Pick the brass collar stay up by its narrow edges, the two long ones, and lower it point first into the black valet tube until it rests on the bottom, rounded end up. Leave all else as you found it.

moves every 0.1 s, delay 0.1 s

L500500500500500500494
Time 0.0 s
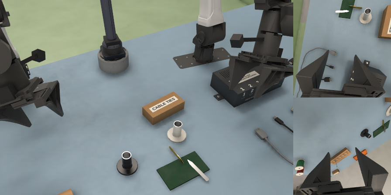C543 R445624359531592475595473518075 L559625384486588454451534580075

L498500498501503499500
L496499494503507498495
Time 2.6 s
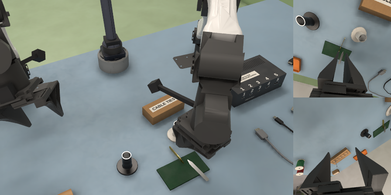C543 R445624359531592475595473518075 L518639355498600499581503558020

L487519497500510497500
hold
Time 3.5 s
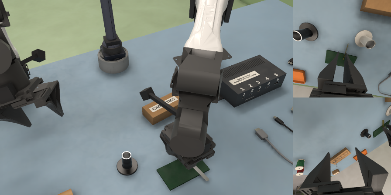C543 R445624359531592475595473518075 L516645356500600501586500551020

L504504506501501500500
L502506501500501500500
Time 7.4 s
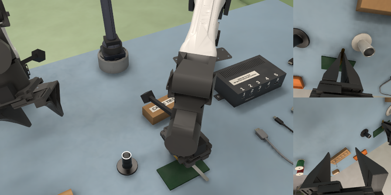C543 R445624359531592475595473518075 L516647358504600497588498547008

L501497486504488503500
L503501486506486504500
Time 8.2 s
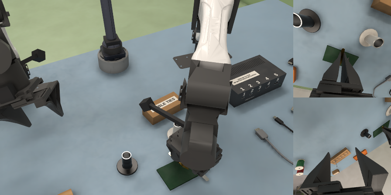C543 R445624359531592475595473518075 L517646352499600504577499563008

L500503499
L498505499
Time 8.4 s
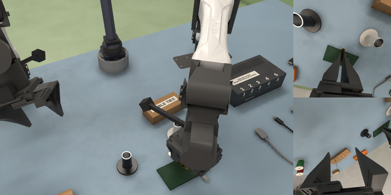C543 R445624359531592475595473518075 L517645351498600503577499564008

L496508500502499500500
L497511502
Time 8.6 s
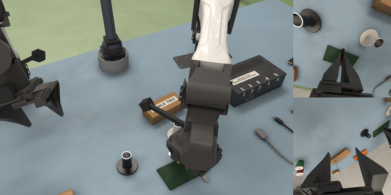C543 R445624359531592475595473518075 L516646351498600504577499564008

L499513503503499500500
L499514504
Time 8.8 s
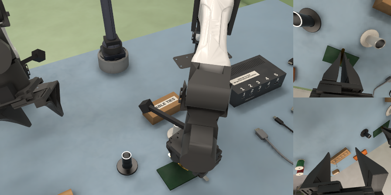C543 R445624359531592475595473518075 L516647351498600504577499564008

L498513504
L499513503
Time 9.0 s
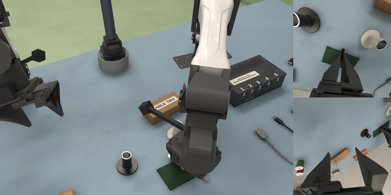C543 R445624359531592475595473518075 L516648352499600505577498564008

L499512502
L499511503
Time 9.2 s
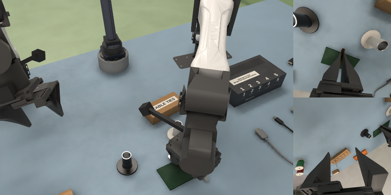C543 R445624359531592475595473518075 L516649352499600505577498564008

L498510503
hold
hold
L500500500500500500500
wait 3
L499501500500500500510
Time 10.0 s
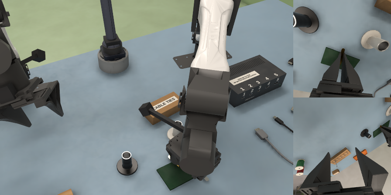C543 R445624359531592475595473518075 L516649352499600505577498564008

hold
hold
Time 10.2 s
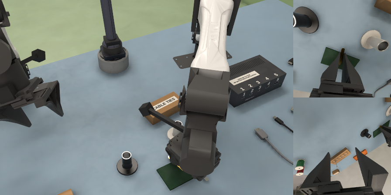C543 R445624359531592475595473518075 L516649352499600505577497564018

hold
L498499499498500500500
L497494500495500497500
L496490501490500494500
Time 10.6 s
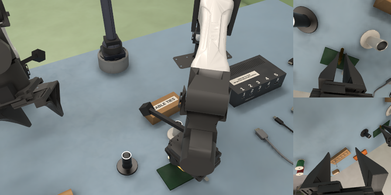C543 R445624359531592475595473518075 L516649352499600505577497564018

L496488502487500491500
L496487501484500489500
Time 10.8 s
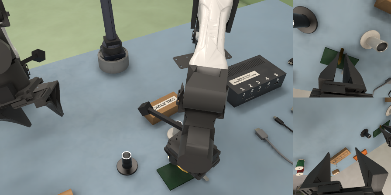C543 R445624359531592475595473518075 L516648353503600500577497564018

L497488501484500488500
L497489501484500488500
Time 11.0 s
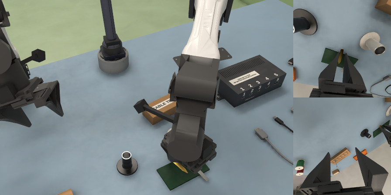C543 R445624359531592475595473518075 L515647353510599492577498564018

L498491502484500488500
L498493502484500488500
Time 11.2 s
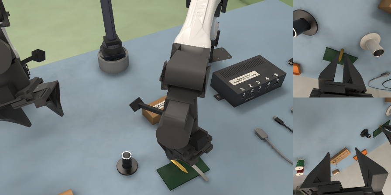C543 R445624359531592475595473518075 L515646353517597483577498564018

L498495502484500488500
L497495502484500489500
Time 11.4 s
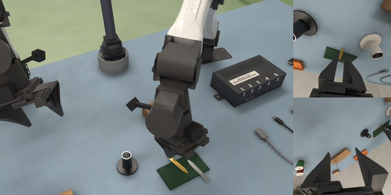C543 R445624359531592475595473518075 L515645353524594475577498564018

L497495502484500489500
L498495502486500490500
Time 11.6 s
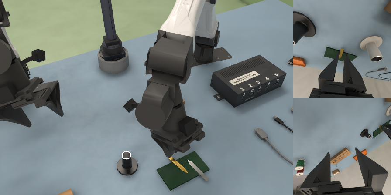C543 R445624359531592475595473518075 L514645354529591469577498564018

L498495501490500493500
hold
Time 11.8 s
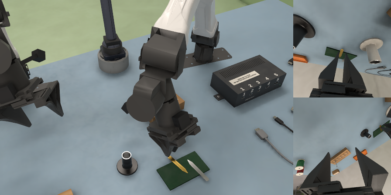C543 R445624359531592475595473518075 L514645354535585460577498564018

hold
hold
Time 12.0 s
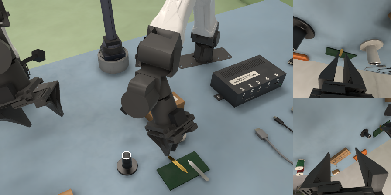C543 R445624359531592475595473518075 L514645354537583459577498564018

L502501495498498500500
L504507492498496499500
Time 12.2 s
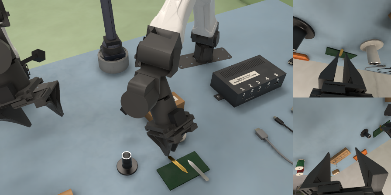C543 R445624359531592475595473518075 L514645354537583459576498565018

L505512495499496498500
L506517499501497498500
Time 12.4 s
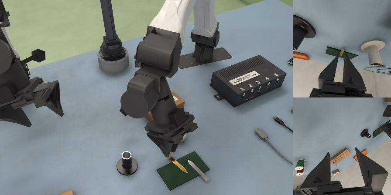C543 R445624359531592475595473518075 L515646353538583459575498566018

L505516500
L504513500501499499500
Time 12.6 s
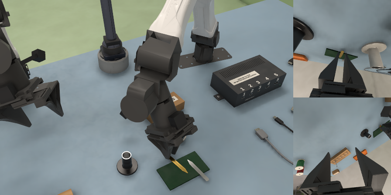C543 R445624359531592475595473518075 L515648353539583459575498566018

L503511501
L504511501
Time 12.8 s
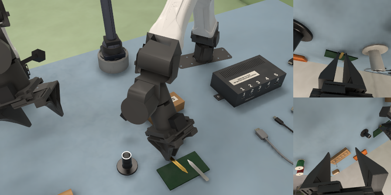C543 R445624359531592475595473518075 L515649353538583459575498566018

L504511502
L504511502
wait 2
L504511502501499499497
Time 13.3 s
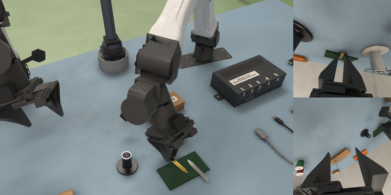C543 R445624359531592475595473518075 L515649353538583459575498566018

hold
L505511503502499498497
